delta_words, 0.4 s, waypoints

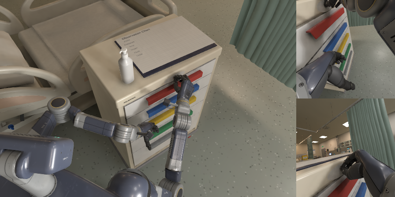R 127 783 735, -31 34 89, 62 -63 46, 0, tips 17 42 123, 22 55 124, 3 59 126, -13 53 122, -28 55 109. L 8 957 503, 34 93 -14, -35 -2 -94, 84, tips 14 3 125, 21 -96 125, 4 -97 125, -12 -97 122, -28 -97 106. Camera 1165, -1 78 62, 100 2 0

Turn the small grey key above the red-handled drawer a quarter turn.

R right 3 up 1 away 1 tipnear 10 tipleft 15t500513494i499492497m501491496r500499500l500500500 L right 0 close 1t500499500i500500501m500500500r500500500l500500500
